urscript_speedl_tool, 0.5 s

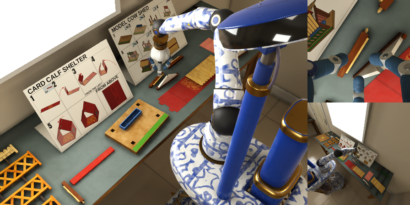R 31 1137 1219, 0 100 5, 84 3 -54, 37, tips 0 -26 146, 23 13 147, -23 13 146. Base. Camera 1207, 0 75 66, 100 0 0

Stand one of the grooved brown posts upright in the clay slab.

speedl(in_tool([0.018, 0.001, 0.041, -0.16, -0.08, -0.01]), a=5)
rq_move(188)
set_thumb([0.000, 0.000, 0.000])
set_index([0.000, 0.000, 0.000])
set_middle([0.000, 0.000, 0.000])
set_base([0.000, 0.000, 0.000])
